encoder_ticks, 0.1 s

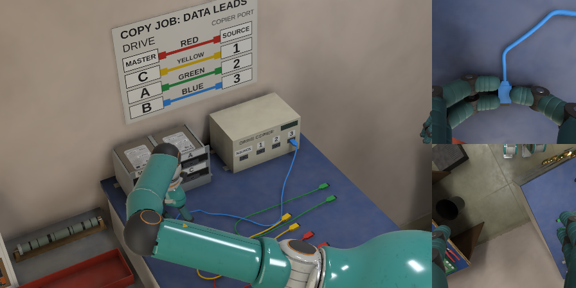R joints 162 73 -77 101 139 -115 -14, 334 -163 324, 0 0 -100, 0 100 0, 126, tips 0 -75 146, 12 74 147, -12 74 147. L joints 95 114 -76 103 106 -80 70, 414 513 -2, -1 1 -100, -53 -85 0, 9, tips 0 14 128, 12 -12 130, -12 -11 130. Torso joints 381. Base. Camera -852 406 1290, 78 -1 -63, -4 -100 -4
3886,2875,1171,3195,3635,739,1888,126,0,-75,146,12,74,147,-12,74,147,3130,3346,1184,3222,3252,1134,2841,9,0,14,128,12,-12,130,-12,-11,130,381,0,0,2048

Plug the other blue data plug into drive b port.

3886,2875,1171,3194,3635,739,1888,126,0,-75,146,12,74,147,-12,74,147,3129,3346,1184,3222,3252,1135,2841,0,0,3,123,12,-3,126,-12,-3,126,381,0,0,2048
